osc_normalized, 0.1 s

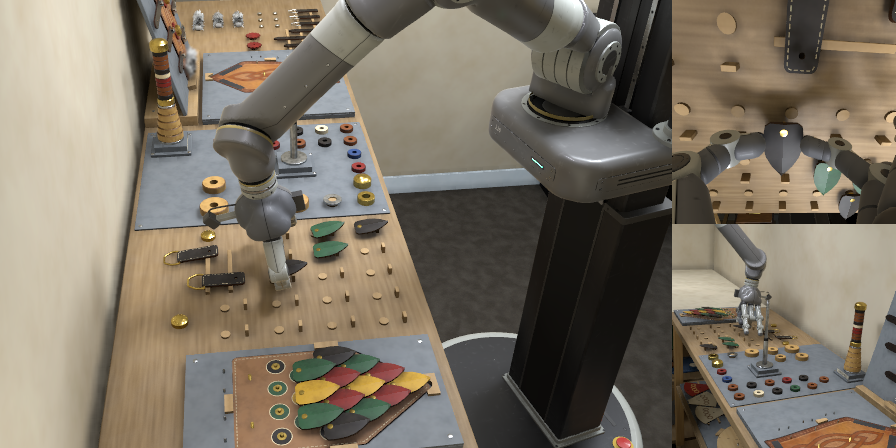R 584 -16 37, -17 0 -98, -22 -98 4, 34, tips 0 -31 158, 30 117 163, 0 27 160, -30 118 163. Base. Camera 864 953 861, -30 -75 -59, -93 36 2

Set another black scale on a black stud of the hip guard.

[0.035, 0.127, 0.030, 0.000, 0.000, 0.000, 0.75, 0.000, 0.000, 0.000, 0.000, 0.000, 0.000, 0.000, 0.000, 0.000, 0.000, 0.000, 0.000, 0.000, 0.000, 0.000]
